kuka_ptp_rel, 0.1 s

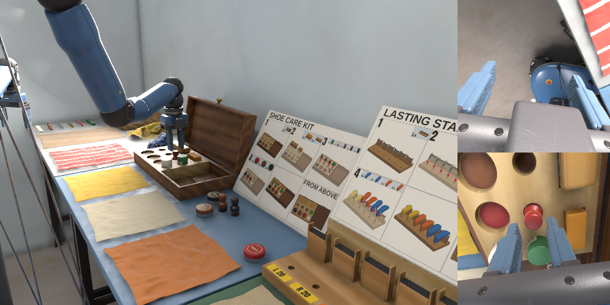R joints 11 21 80 0 -101 124, 556 -310 102, 0 -1 -100, 71 -71 0, 34. L joints 16 19 96 0 -114 -16, 519 339 166, 0 0 -100, 0 -100 0, 94. Torso joints 722. Base. Camera -808 -805 548, 93 20 -31, 21 -98 0

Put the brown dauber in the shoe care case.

R: PTP_REL {A1 1.78, A2 -1.76, A3 2.83, A4 -0.02, A5 -1.08, A6 -1.78}
L: PTP_REL {A1 0.01, A2 0.03, A3 -0.08, A4 0.01, A5 0.04, A6 -0.01}
